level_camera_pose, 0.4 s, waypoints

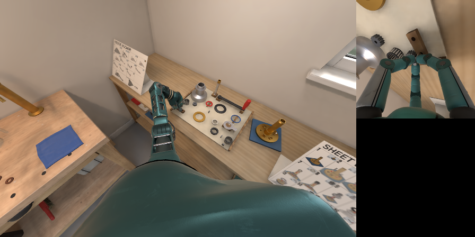R 5 643 555, 24 92 31, -97 20 15, 5, tips 0 -10 152, 9 5 152, -11 6 152. Base. Camera 705, 0 83 56, 100 0 0
R501661389524592531403520515005t500500500i500500500m500500500 B500500500

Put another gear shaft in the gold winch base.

R518653381525593527405517527000t500503499i497499499m503498498
